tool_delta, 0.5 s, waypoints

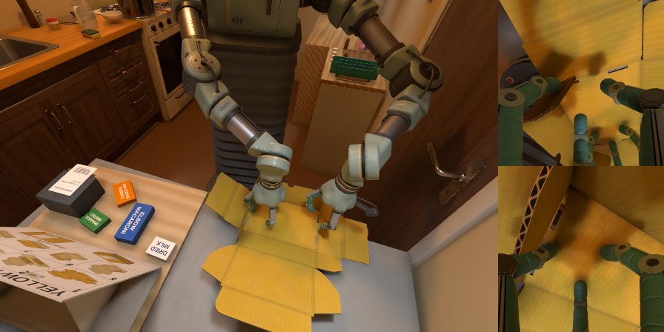R 70 632 408, -1 100 0, 96 1 -29, 56, tips 0 -40 146, 30 16 145, -30 16 145. L 235 597 379, -13 99 3, -8 2 -100, 53, tips 0 34 147, 31 -18 147, -29 -17 147. Base. Camera 649, 2 72 70, 100 -3 0

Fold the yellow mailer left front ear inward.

R501499511499500500505t500501500i503503502m496503502 L452478501500477547497t500500500i496502499m499500499
